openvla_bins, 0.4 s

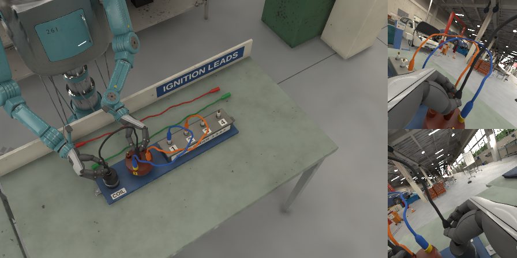R -336 144 1370, 94 14 32, 5 85 -52, 9, tips 15 35 124, 21 59 125, 4 58 124. L -217 74 1409, 4 99 -14, -100 4 -2, 9, tips 16 -35 124, 21 -60 125, 4 -57 125. Base. Camera 1390, 2 -54 -84

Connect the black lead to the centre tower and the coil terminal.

128 131 136 128 128 128 0 128 129 127 128 128 127 128 127 127 126 132 135 128 128 128 0 128 128 128 128 128 128 128 129 128 128 128 128
